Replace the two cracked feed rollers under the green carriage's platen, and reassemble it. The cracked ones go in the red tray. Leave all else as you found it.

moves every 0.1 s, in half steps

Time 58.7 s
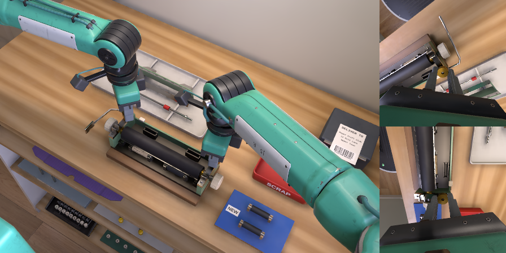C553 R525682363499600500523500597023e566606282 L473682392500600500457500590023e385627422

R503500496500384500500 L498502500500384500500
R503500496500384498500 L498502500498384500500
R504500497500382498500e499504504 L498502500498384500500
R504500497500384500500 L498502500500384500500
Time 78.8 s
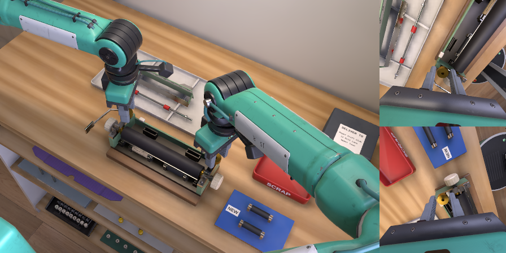C553 R526681363500600500428500431031e564597283 L474682392500600500483500401031e386627422

hold
hold
hold
R496498499500492500500e497496508 L496498499500492500500
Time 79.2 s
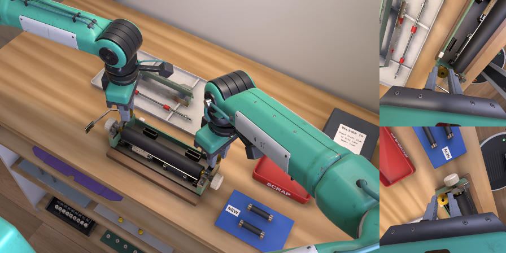C553 R526681363500600500427500431023e564597283 L474682392500600500483500401023e386627422

R496498499500452500500e499500506 L496498499500452500500e500496500
R496498499500410500500 L496498499500410500500
R496498499500390500500 L496498497500390500500
R496498497500386500500e504512501 L496498497500388500500e502500500
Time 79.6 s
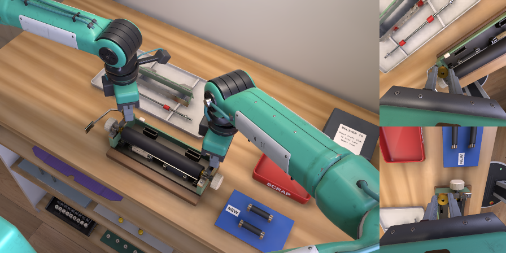C553 R526681363500600500463500407023e564598283 L474682392500600500526500404023e385627422

R496498497502384500500 L496498497500386500500
R497496496502384502500 L496498497500386500500
R497496496500386502500e504512501 L496498497500386502500
R497496496500386500500 L496498497500386502500
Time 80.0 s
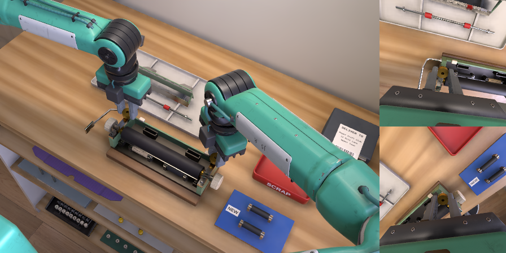C553 R526681363500600500553500415023e565601282 L474682392500600500593500464023e385627422

R497496494500384500500e502510502 L498496498500386500500e504498499
R497496494500384500500 L498496498500384500500
R497496494500386500500 L498496498500386502500
R499496494500386500500e502510502 L498496498500386502500e502500498
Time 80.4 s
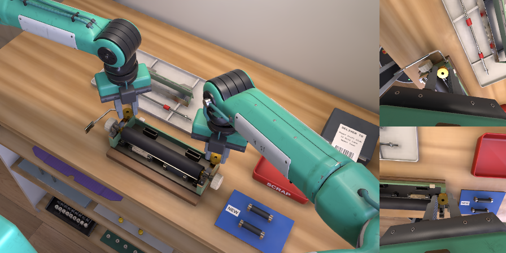C553 R525681364500600501598500482023e566603282 L473682392500600500589500545023e385627422

R499496492498384500500 L498496498500386500500
R501496492498384500500 L498496498500384500500
R501496494498384500500e502508502 L498496498500384502500e502500500
R501496494500384500500 L498496498500386502500
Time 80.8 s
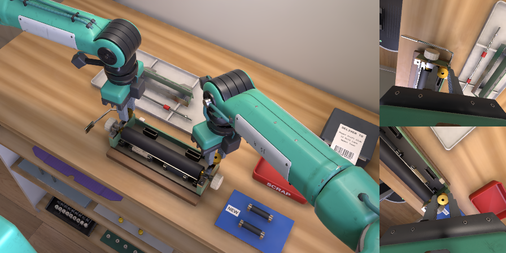C553 R525681363500600501579500561023e566605282 L473682392500600500526500597023e385627422

R503496494500386500500 L498496498500386500500
R503494494500386500500e502508500 L500496498500386500500e500500502
R503494494500384498500 L500494498500384500500
R503494496500384498500e499502504 L500494498500386500500
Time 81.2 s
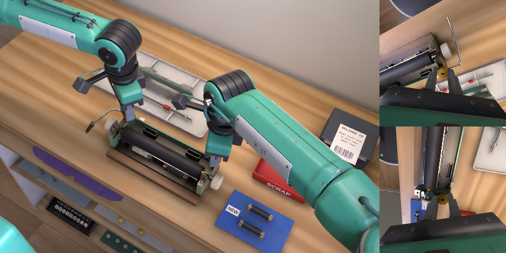C553 R525681363499600500518500598023e567607281 L473682392500600500455500589023e386627422

R503494496500386498500 L498494500500386500500
R503494496500386498500 L498494500500386500500e500502500
R503494496500386500500 L498494500500386500500
R502494498502384500500e500506502 L498494500500384500500e500496500
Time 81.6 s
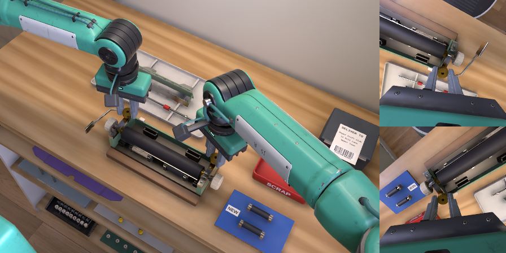C553 R525681363500600499432500573023e567608281 L474681392500600500401500517023e385628422

R502494498502384500500 L498496498500384500500
R502494498502386500500 L498498498500386500500
R500496500500386500500e502506502 L498498500500386500500
R500498500500392498500 L498498500500394500500
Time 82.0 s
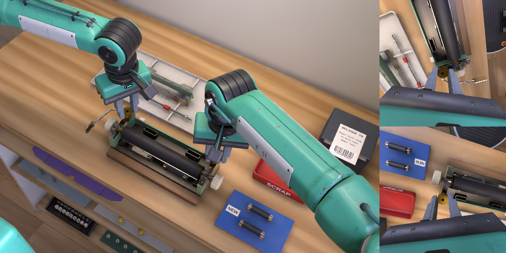C553 R526680363499600500400499498023e567609281 L474681392500600500422500438023e385628422

R500498500500432498500 L498498500500432500500
R498498498500474498500
L496498497500496500500
R498498500500500500500 L496498497
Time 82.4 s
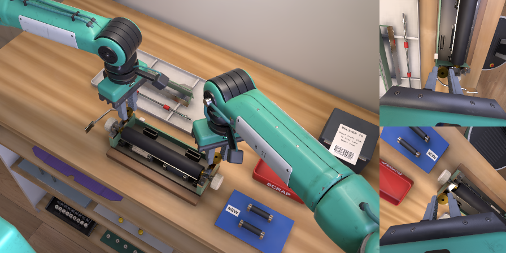C553 R526681363501600500405500468023e567610281 L474681392500600500444500417023e385628422

hold
hold
R498482500 L498484500e502486500
R498468502 L498470502500502500500
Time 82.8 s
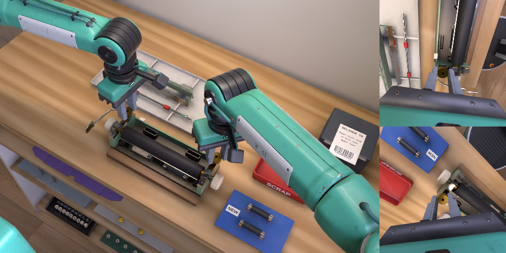C553 R526680363500600499405500468023e567610281 L474680392500600500444500417023e385627422

R497460520500510498500 L496460514500510500500
R496462542500520500500e487478539 L492462533500524500500
R496480574500532500500e479480566 L489478565500544500500
R497498598500542500500 L486496589500562500500
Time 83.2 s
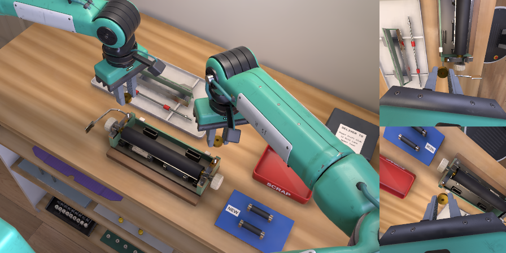C553 R526673371500600499402500481023e565606288 L473673399500600500430500429023e383623422

R496508608500546498500 L484506601500572500500
R496508608502546498500 L483508601500574498500
R496508606502548498500 L483506601502574498500
R496508604502548498500 L483506599502572498500e486504502
